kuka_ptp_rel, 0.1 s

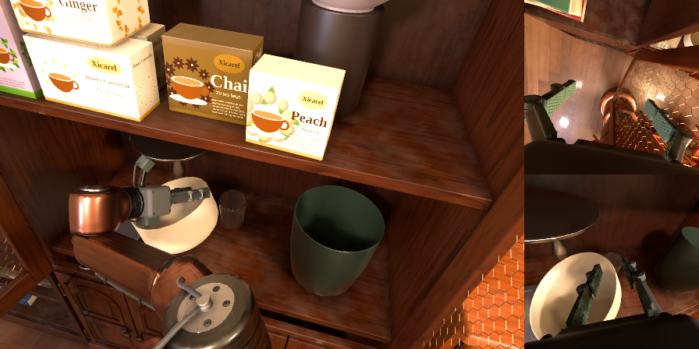R joints 105 65 -96 112 29 -81 -96, 852 -260 205, 80 -34 -49, -16 -91 38, 46. L joints 135 78 -78 87 -62 115 -135, 561 249 449, 0 0 -100, 0 -100 0, 138. Torso joints 123. Camera 292 -523 798, 75 13 -65, 24 -97 8

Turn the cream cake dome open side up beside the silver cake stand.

R: PTP_REL {A1 -0.80, A2 -0.02, A3 -0.31, A4 -0.40, A5 -0.89, A6 0.58, A7 0.42}
L: PTP_REL {A1 0.00, A2 -0.05, A3 -0.01, A4 -0.03, A5 -0.01, A6 0.00, A7 0.01}
